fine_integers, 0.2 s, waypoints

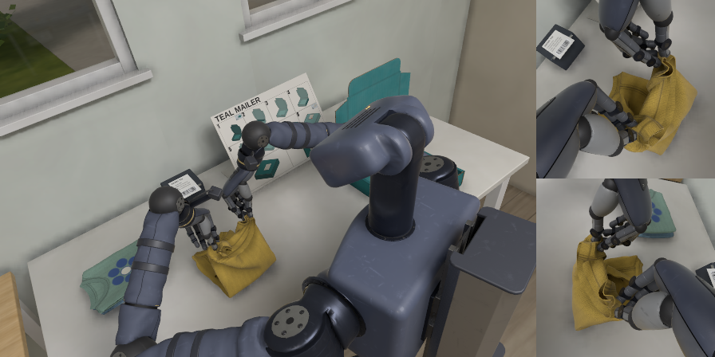R 464 -14 177, -32 2 -95, 68 70 -21, 0, tips 15 40 125, 21 56 126, 2 53 126, -13 47 122, -28 49 109. L 471 103 165, -32 2 -95, -71 66 25, 0, tips 15 -38 124, 22 -52 126, 5 -51 125, -13 -47 121, -28 -49 109. Base. Camera -150 427 902, 58 -51 -63, -74 -66 -14
46435,-1400,17721,-10961,-26072,1486,0,1474,4008,12527,2136,5564,12648,212,5303,12624,-1271,4676,12166,-2803,4885,10945,47096,10284,16483,11701,-25990,-2179,0,1483,-3838,12429,2182,-5157,12606,470,-5114,12518,-1287,-4690,12117,-2798,-4853,10913,0,0,0

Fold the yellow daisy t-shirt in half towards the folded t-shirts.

49260,-1441,16246,-10703,-25444,1805,12,2087,8476,9843,1889,2923,11352,458,3881,11814,-1270,4732,12163,-2784,4967,10939,49970,10351,15010,11341,-25435,-2768,0,2072,-7991,9992,1791,-2544,11296,520,-3920,11825,-1284,-4674,12109,-2792,-4850,10913,88,0,3
